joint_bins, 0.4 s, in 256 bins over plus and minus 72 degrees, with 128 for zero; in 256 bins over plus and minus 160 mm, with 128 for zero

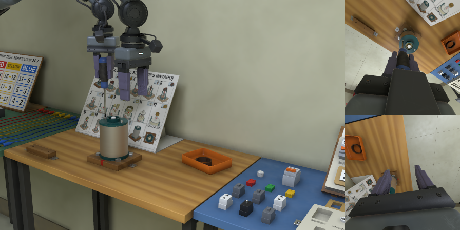R joints 122 56 -122 128 -75 10 47, 384 -276 288, 1 0 -100, -93 -37 -1, 62. L joints 135 -4 -134 108 -34 31 -114, 421 -5 295, 0 1 -100, 74 -67 -1, 30. Torso joints 496. Base. Camera -109 -1184 514, 54 80 -27, 83 -56 1

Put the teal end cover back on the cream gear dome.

128 128 128 128 128 128 128 168 130 126 125 129 133 127 83 1 129 128 128 128
